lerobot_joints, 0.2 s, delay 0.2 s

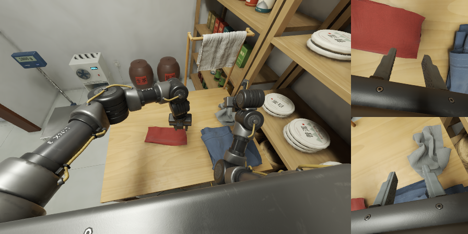R joints 16 -5 23 123 -18 -102 2, 533 -366 1021, 56 -13 -82, -19 -98 3, 45. L joints 73 -12 -94 66 -77 -16 154, 482 -97 921, 5 -9 -100, -22 -97 7, 46. Torso joints 860. Base. Head -9 54. Camera 122 -11 1546, 58 -9 -81, -15 -99 0
{"right_j1.pos": 16.3, "right_j2.pos": -4.7, "right_j3.pos": 23.5, "right_j4.pos": 123.0, "right_j5.pos": -18.4, "right_j6.pos": -102.1, "right_j7.pos": 2.2, "right_grip.pos": 41, "left_j1.pos": 73.3, "left_j2.pos": -11.7, "left_j3.pos": -93.9, "left_j4.pos": 66.4, "left_j5.pos": -77.2, "left_j6.pos": -16.3, "left_j7.pos": 153.7, "left_grip.pos": 42, "t1.pos": 860.2, "forward.pos": 0.0, "left.pos": 0.0, "turn_left.pos": 0.0, "pan.pos": -8.5, "tilt.pos": 54.4}

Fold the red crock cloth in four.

{"right_j1.pos": 15.8, "right_j2.pos": -4.6, "right_j3.pos": 25.0, "right_j4.pos": 123.9, "right_j5.pos": -17.7, "right_j6.pos": -102.3, "right_j7.pos": 1.1, "right_grip.pos": 41, "left_j1.pos": 72.9, "left_j2.pos": -7.5, "left_j3.pos": -92.7, "left_j4.pos": 71.1, "left_j5.pos": -78.3, "left_j6.pos": -17.8, "left_j7.pos": 157.2, "left_grip.pos": 42, "t1.pos": 860.2, "forward.pos": 0.0, "left.pos": 0.0, "turn_left.pos": -3.6, "pan.pos": -8.6, "tilt.pos": 54.3}
